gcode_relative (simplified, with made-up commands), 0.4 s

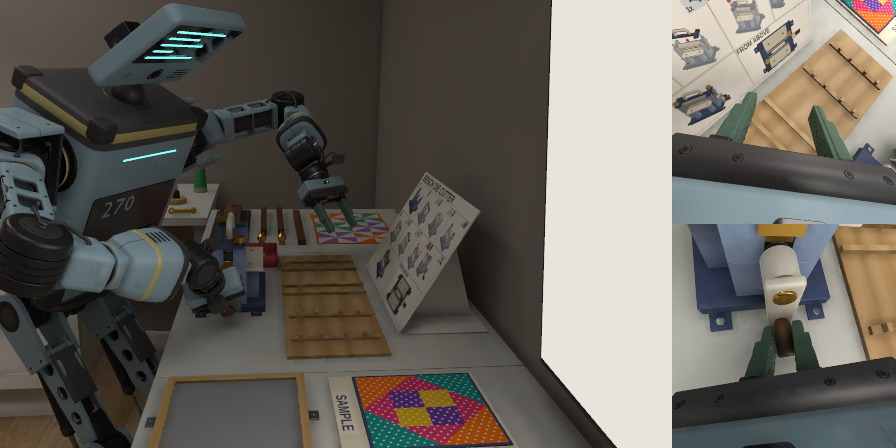R 370 -22 29, -9 70 -71, 82 46 34, 20. L 512 241 169, 64 -30 -71, -44 -90 -1, 60. Base. Camera 1049 -1049 554, -38 89 -26, 92 40 2

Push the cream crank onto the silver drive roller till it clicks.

T1 G91 G1 X-4.4 Y-1.7 Z-0.1 A0.0 B0.0 C0.0 S16.3
